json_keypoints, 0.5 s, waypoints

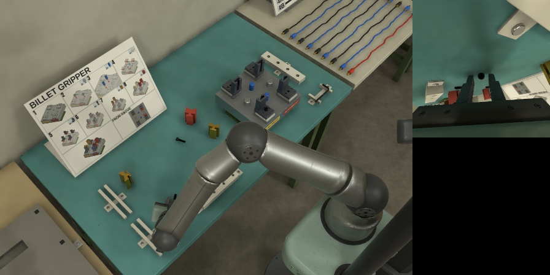R 474 315 18, 53 -56 -63, 80 58 16, 27. Base. Camera -17 663 1251, 40 -40 -82, -71 -71 0
{"arm": {"points": [411.0, 382.6, 94.4, 455.5, 301.3, 14.6, 493.2, 328.4, 21.9]}, "base": [0.0, 0.0, 0.000]}

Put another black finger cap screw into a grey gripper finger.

{"arm": {"points": [411.3, 381.8, 94.8, 466.5, 309.0, 16.4, 482.6, 320.5, 19.5]}, "base": [0.0, 0.6, 0.000]}
